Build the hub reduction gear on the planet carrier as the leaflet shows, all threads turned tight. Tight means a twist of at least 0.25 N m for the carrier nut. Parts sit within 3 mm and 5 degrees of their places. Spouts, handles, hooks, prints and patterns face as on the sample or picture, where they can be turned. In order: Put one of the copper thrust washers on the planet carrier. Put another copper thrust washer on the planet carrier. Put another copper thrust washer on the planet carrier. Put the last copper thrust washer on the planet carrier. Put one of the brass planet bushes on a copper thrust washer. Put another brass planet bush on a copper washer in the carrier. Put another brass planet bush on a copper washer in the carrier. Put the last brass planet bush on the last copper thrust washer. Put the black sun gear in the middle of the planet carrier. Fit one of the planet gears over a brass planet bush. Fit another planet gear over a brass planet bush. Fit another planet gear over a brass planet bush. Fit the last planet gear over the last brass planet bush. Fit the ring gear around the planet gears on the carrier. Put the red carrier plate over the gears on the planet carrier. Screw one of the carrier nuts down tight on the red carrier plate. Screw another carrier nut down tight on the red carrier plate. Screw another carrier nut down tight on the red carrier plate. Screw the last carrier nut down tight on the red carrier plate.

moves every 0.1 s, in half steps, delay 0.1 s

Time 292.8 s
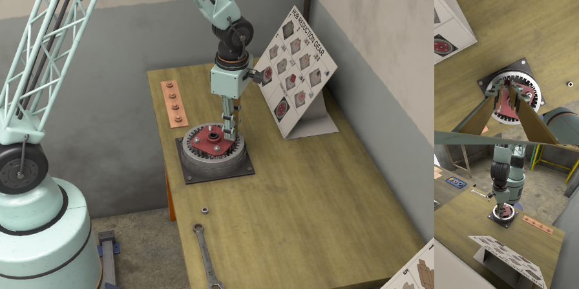C541 R508759570500600500458500409016e448579537

R497502499500548500500
R497502499500544500500
R500502500500530500500
R500502500
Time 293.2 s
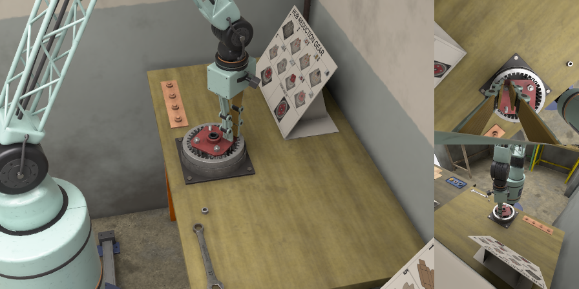C541 R508759569500600500432500427016e448578537

hold
hold
R498502501500520500500
R498502501500534500500
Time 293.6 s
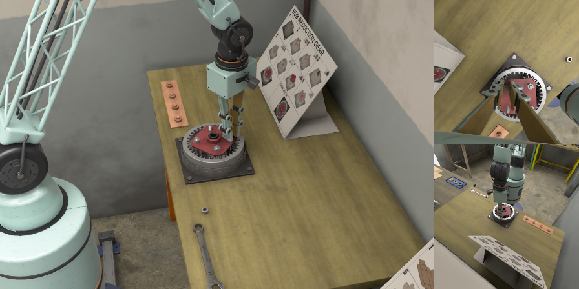C541 R508759569500600500429500429016e448578537

R497502499500540500500
R497502499500540500500
R498502501500528500500
hold
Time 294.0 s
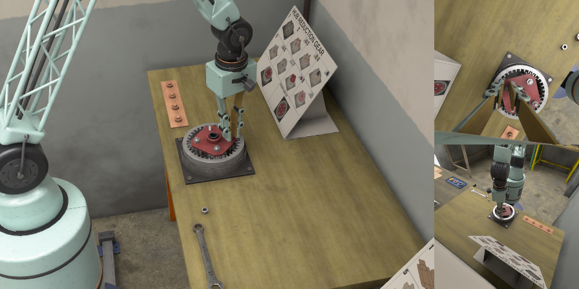C541 R508759569500600500415500447016e447578537

hold
R501500502500502500510
R503500501500498500506
hold
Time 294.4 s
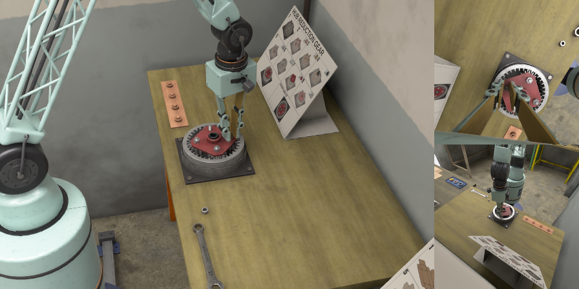C541 R508759569500600500414500449019e447578537

R500500500500500500500
hold
hold
hold
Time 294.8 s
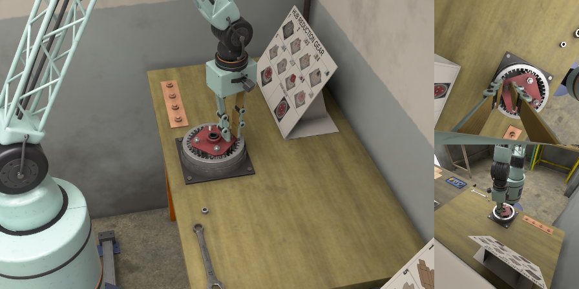C541 R508759569500600500414500448022e447578537

hold
hold
hold
R500502500
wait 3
R501478497
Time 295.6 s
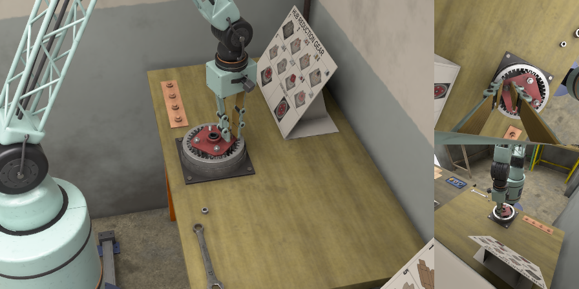C541 R508759569500600500414500448022e448578537

R498456490500496500500
R488456464500478500500
R480472437500460500500
R474486422500446500500
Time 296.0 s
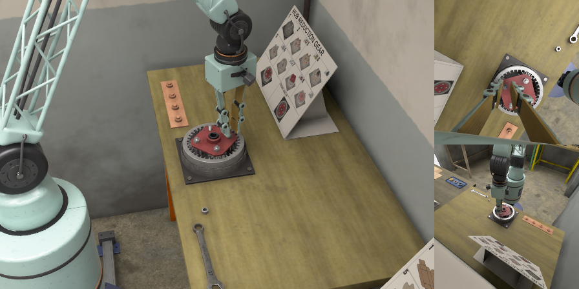C541 R507752566500600500418500442022e442575533

R474496420498436501500
R476502421496432501500
R475500419496432501500
R474500420498434501500
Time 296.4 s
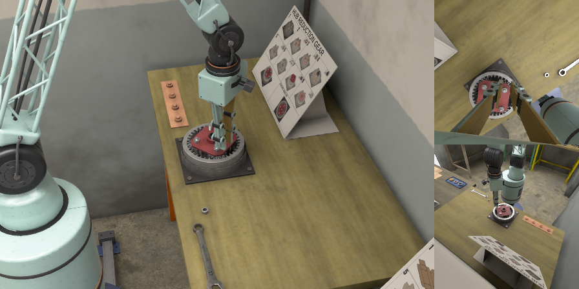C541 R501751549500600501453501412022e437570522

R474502422497436499500
R475506424496436500500
R478510425494436500500
R478516425494436502500
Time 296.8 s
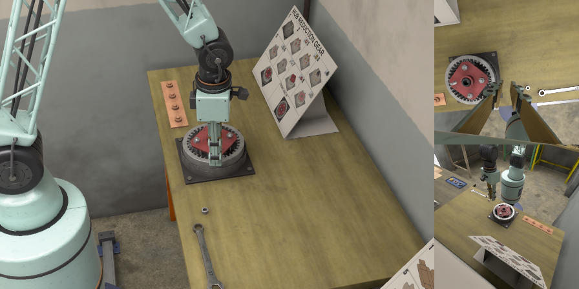C541 R496751532501600502501502400022e433568513

R476524428496436501500
R479536435496438500500
R482554447496442500500
R488564464496450500500
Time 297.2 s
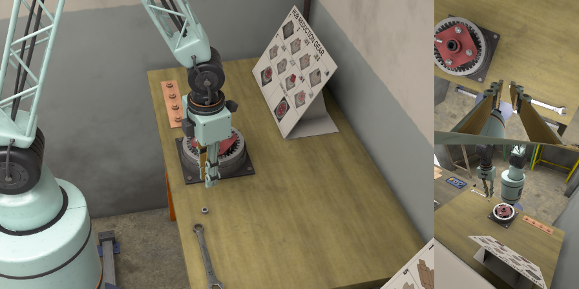C541 R491756516500600502548501412022e435568507

R495556482496470501500
R496538495496488501500
R500518500
R500506500
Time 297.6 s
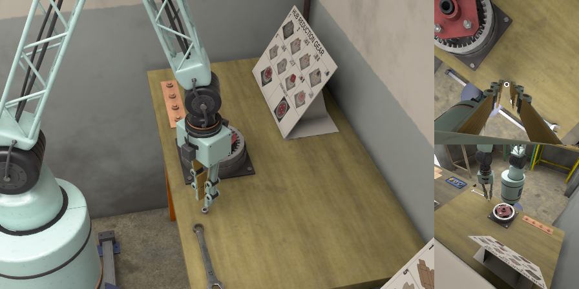C541 R490768511500600501568501427022e447573506

R500500500
hold
R500504500499500498503
R500518500499502498500
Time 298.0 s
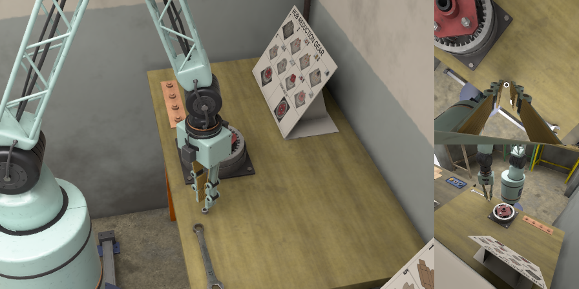C541 R490768511500600500568500427022e448574506

R500528500
R500532500500502500500
R500528500
R500520500
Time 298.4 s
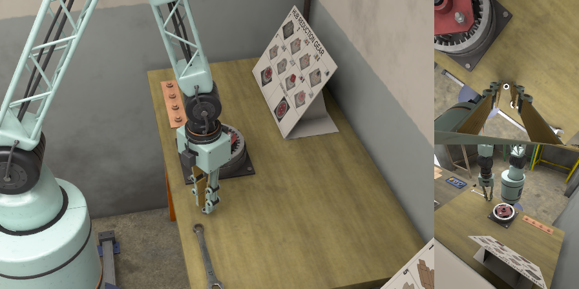C541 R490774511500600500567500426026e454577507

R500510500
R500504500
hold
hold
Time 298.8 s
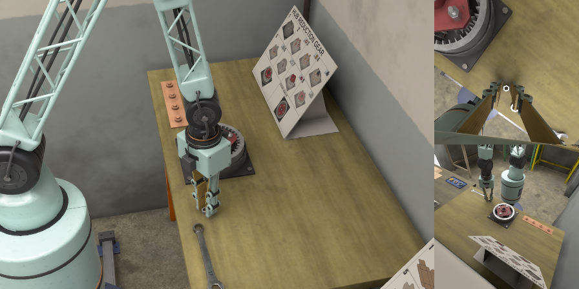C541 R490777511500600500567500426026e457579508

hold
R500500500500500500487
hold
hold
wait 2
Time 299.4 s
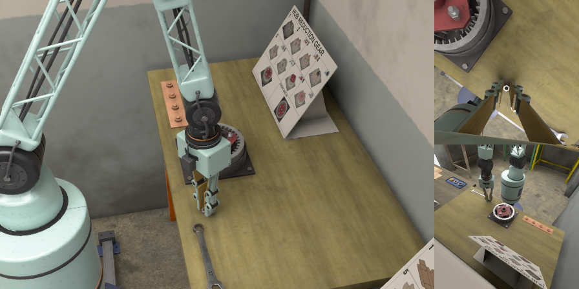C541 R490777511501600500567500426017e457579508

hold
R500500500500500500495
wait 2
R500488500
R500472500
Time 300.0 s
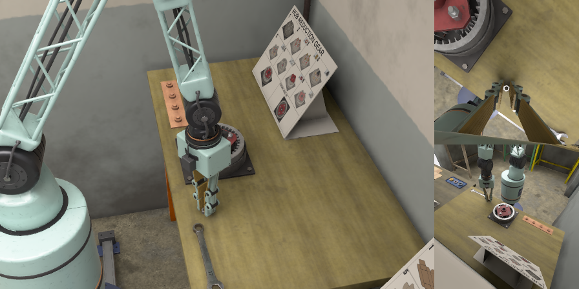C541 R490776511500600500567500426017e457579508

R499452498500498500500
R500440500500494500500
R499436503500476500500
R501440508498458501500
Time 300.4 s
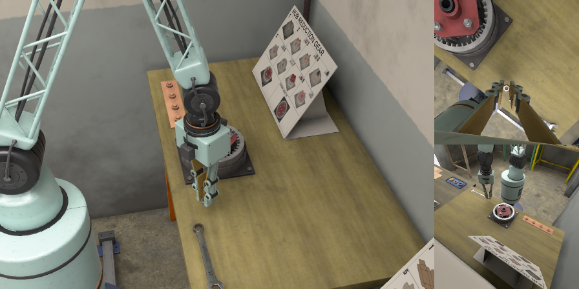C541 R490765511501600500570499429017e446573506

R502448523499442503500
R502456538501432502500
R502468549501428502500
R502476555501426502500
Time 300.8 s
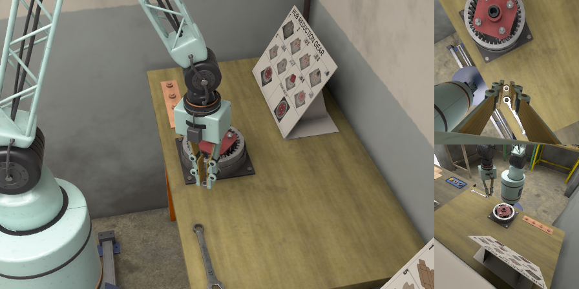C541 R490754517501600499595499468017e433567507

R501484559503428501500
R500488562504428500500
R501494564504428500500
R501498564503428501500
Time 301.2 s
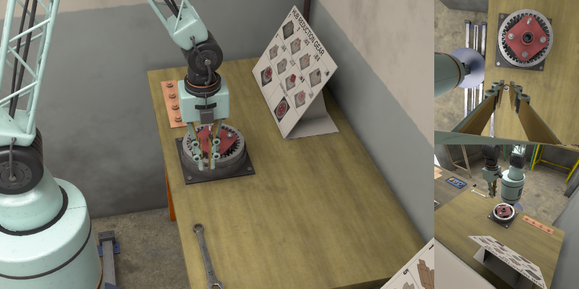C541 R490751530501600499597500523017e429566513

R500498562503428501500
R502498561504430500500
R502502561504430500500
R500502562504428500500
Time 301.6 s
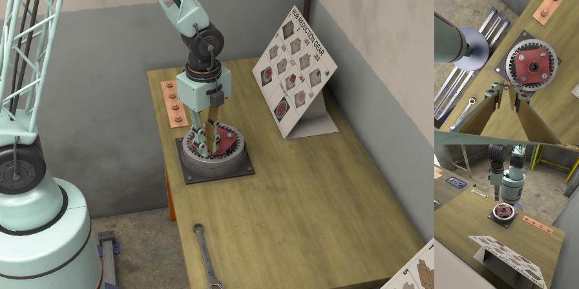C541 R490750544501600499571500571017e429567519

R501502564503428501500
R501500564503428501500
R501502564503428503500
R502500561504428500500
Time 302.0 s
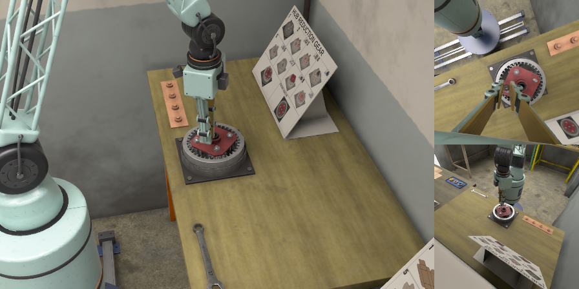C541 R490750557500600498522501597017e430568526

R502502561504430500500
R500502562503432501500
R500506562503444501500
R501510559503458501500
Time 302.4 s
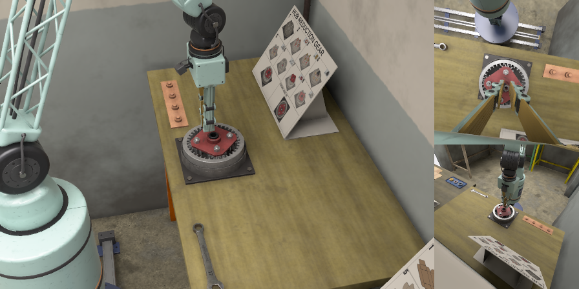C541 R490750571500600499470501595017e431570533

R502518544504476500500
R501526525
R502518510
hold
